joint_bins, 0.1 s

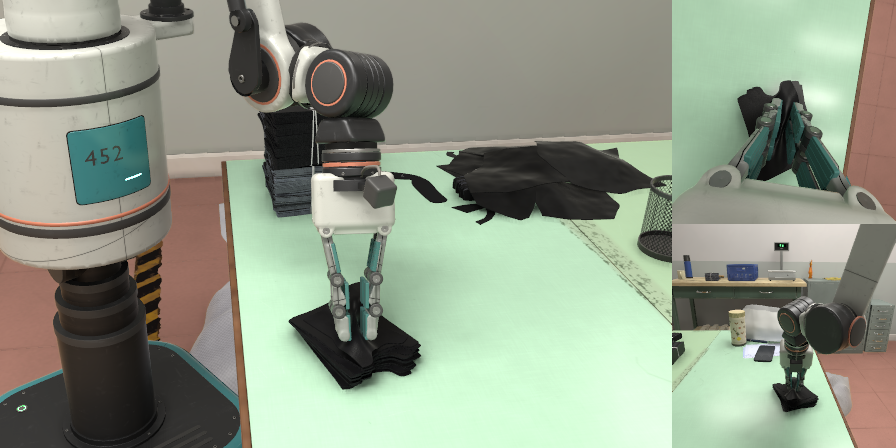R joints -8 56 164 -16 74 -134, 658 25 48, 31 -22 -92, -59 -81 -1, 14. Torso joints 133. Camera 1164 -455 516, -67 59 -45, 66 75 2

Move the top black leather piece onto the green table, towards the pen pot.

128 128 128 128 128 128 28 128
